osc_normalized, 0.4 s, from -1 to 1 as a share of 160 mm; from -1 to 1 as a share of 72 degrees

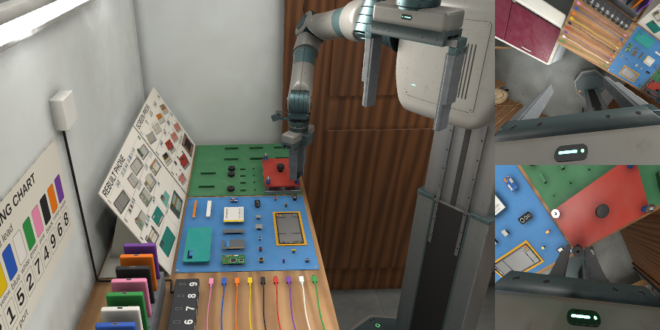R 151 -449 70, 0 0 -100, -97 -24 0, 35. L 500 152 562, 0 0 -100, 0 -100 0, 128. Base. Camera 1152 577 843, -54 -70 -46, -79 62 -2

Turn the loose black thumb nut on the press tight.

[-0.003, -0.003, 0.001, 0.002, 0.000, 0.448, 0.46, 0.000, 0.000, 0.000, 0.000, 0.000, 0.000, -1.00, 0.000, 0.000, 0.000]
